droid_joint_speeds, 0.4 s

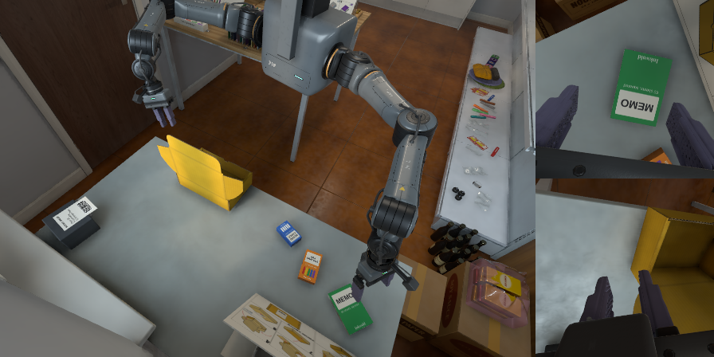R joints 107 53 -106 101 -66 21 -70, 518 -232 961, 6 37 -93, -53 80 29, 30. L joints 101 61 -111 54 -75 -3 -32, 534 677 910, 11 25 -96, 91 -41 0, 94. Torso joints 346. Base. Camera 937 568 1705, -50 -36 -79, -64 76 6

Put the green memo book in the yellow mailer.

[0.00, -0.02, 0.00, -0.01, 0.00, 0.00, 0.00, 0.68, 0.00, -0.02, 0.00, -0.04, 0.00, 0.01, -0.02, 0.00, 0.000, 0.031, 0.041, -0.080]
